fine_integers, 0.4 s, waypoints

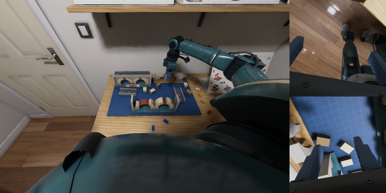R 508 -411 993, 2 3 -100, -86 50 0, 53. L 300 302 1192, 0 0 -100, 0 -100 0, 110. Base. Head -26 50. Camera 98 -33 1409, 57 -29 -77, -44 -90 0
50788,-41122,99274,-15499,26967,320,5318,29988,30183,119237,31394,3,-1,11000,0,0,0,-4608,8757

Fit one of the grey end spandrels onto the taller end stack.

50773,-41185,99249,-15492,26956,326,5318,29974,30106,119271,31411,1,-7,11000,-3319,-6662,1448,-4605,8739
